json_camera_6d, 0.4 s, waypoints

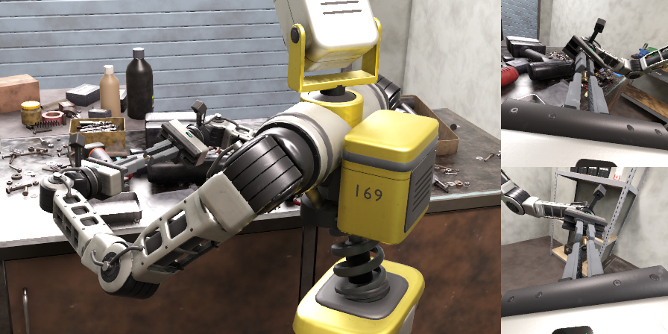R -210 -23 1606, -60 29 -74, -70 -63 32, 9. L -241 -9 1570, 60 -29 74, 80 20 -57, 12. Camera 1619, 3 -92 -39
{"right": {"position": [-0.210, -0.023, 1.606], "rotation": [0.375, -0.715, -0.590, -0.703, -0.634, 0.323], "gripper": 0.009}, "left": {"position": [-0.241, -0.009, 1.570], "rotation": [-0.014, -0.935, -0.354, 0.798, 0.203, -0.568], "gripper": 0.012}}

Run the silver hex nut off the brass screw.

{"right": {"position": [-0.211, -0.024, 1.606], "rotation": [0.771, -0.013, -0.637, -0.198, -0.955, -0.220], "gripper": 0.000}, "left": {"position": [-0.240, -0.009, 1.569], "rotation": [-0.597, -0.781, 0.182, 0.527, -0.553, -0.645], "gripper": 0.000}}
